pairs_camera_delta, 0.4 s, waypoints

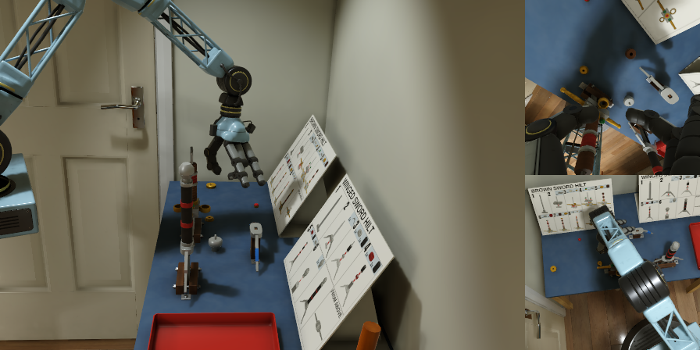R -111 2 1608, -11 97 23, 69 25 -68, 40, tips 0 -33 158, 30 125 157, 0 31 160, -30 124 157. Camera 791, 4 -93 -37

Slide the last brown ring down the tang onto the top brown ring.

position x=+89 y=+113 z=+53 rotation rx=-0.1 ry=+8.0 rz=+2.3 grip=+1 thumb thumb_x=+0 thumb_y=+0 thumb_z=+0 index index_x=+0 index_y=+0 index_z=+0 middle middle_x=+0 middle_y=+1 middle_z=+0 ring ring_x=+0 ring_y=+0 ring_z=+0
